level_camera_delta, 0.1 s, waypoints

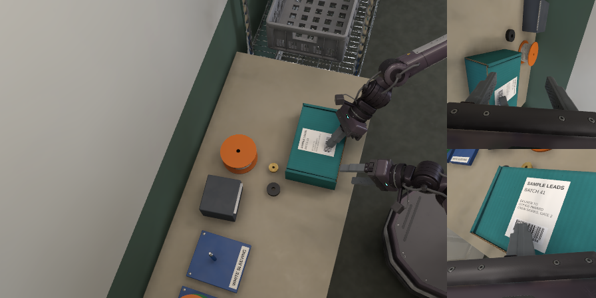R 157 1351 595, -60 70 -39, -19 35 92, 0. L 191 1265 456, -85 47 25, -45 -88 13, 77. Base. Camera 1441, -12 91 40, 99 14 0

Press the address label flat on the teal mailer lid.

R502497501500500499500 L500500500500499500500 B500500500
